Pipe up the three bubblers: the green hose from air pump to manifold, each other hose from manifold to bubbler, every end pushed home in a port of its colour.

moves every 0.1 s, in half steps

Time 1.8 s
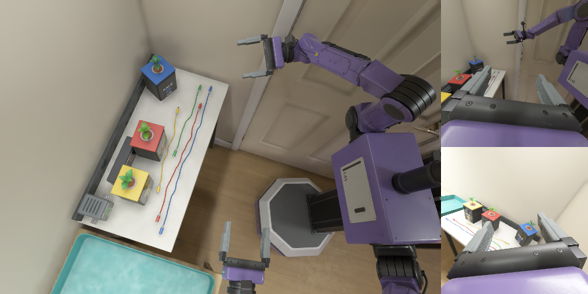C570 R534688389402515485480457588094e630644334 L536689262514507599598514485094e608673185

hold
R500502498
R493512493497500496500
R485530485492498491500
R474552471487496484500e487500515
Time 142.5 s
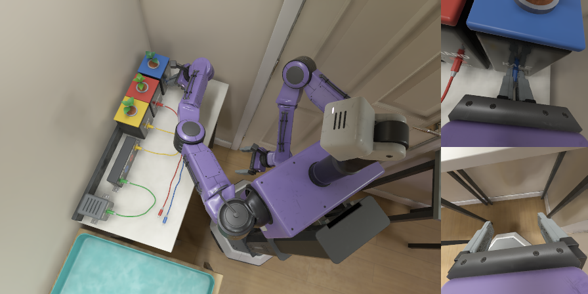C570 R548794336434574515522500598094e582689382 L470772420436574520530500596011e494708330

L492502502505500511500
L498500501504500509510
L499500498503500505506
L499500498501500504500
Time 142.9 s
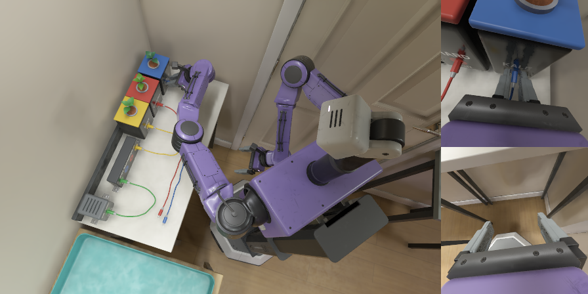C570 R547795337434574514522500598094e582689382 L469772420432570521529500596017e494707329

hold
L504500501
L504506501
L504512501
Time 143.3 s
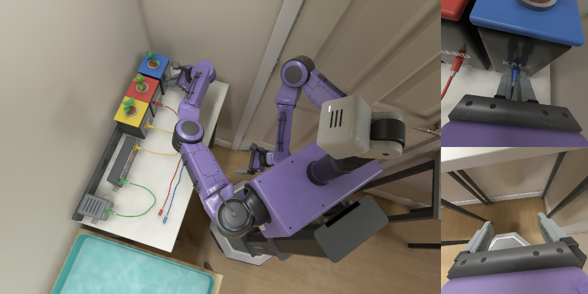C570 R547795337434574515522500598094e582689382 L470773420431570521529500596017e494707330

L502516499
L501516498
hold
hold
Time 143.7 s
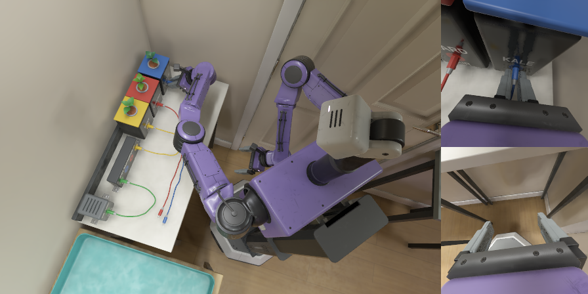C570 R547795337434574515522500598094e582689382 L470775419431570521529500596017e495709330

L500500500
L500500500500500500482
hold
hold
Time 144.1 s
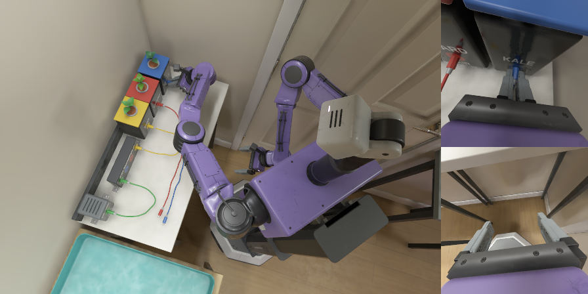C570 R547795337434574515522500598094e582689382 L470775419431570521529500596011e495709330

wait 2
L497500503
L491500504
L485500506
L479500507
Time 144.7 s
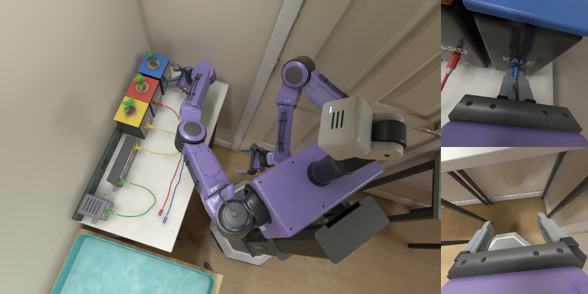C570 R548794336434574515522500598094e582689382 L470775419432570520529500596011e496709330

L473500509
L470500510
hold
hold
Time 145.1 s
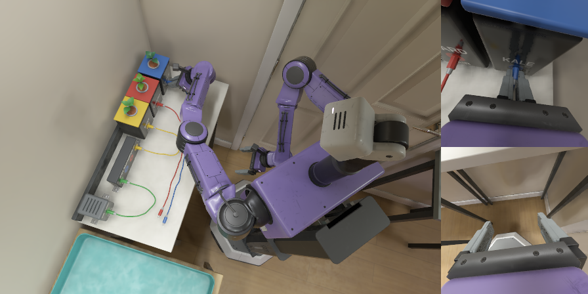C570 R548794336434574515522500598094e582689382 L470775419432571520529501596011e496710330

L470500510503502503500
hold
hold
hold
L479500507
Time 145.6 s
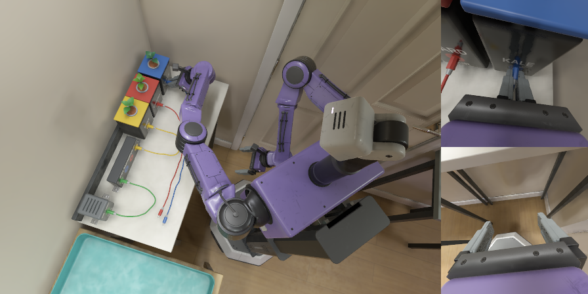C570 R548794336434574515522500598094e582689382 L470775420433571520529500596011e496709330

L489500505
L496498501
L502498499501500502513
L504498499501500502500
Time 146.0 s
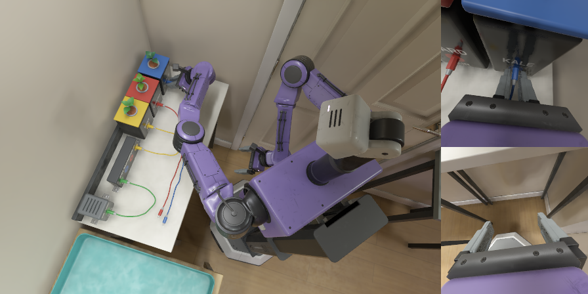C570 R547795337434574514522500598094e582689382 L469775420432570521529500596024e495709330

hold
hold
L502496499
L504484499
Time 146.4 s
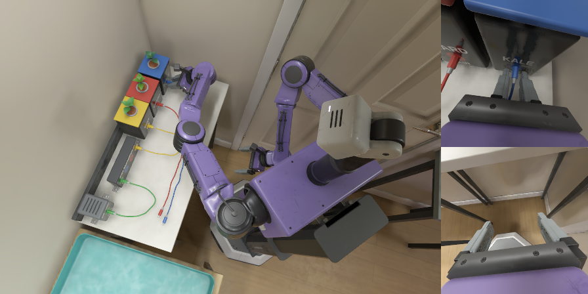C570 R547795337434574515522500598094e582689382 L470775419431570521529500596024e495709330

L510470497
L519458493
L529454490
L529458490
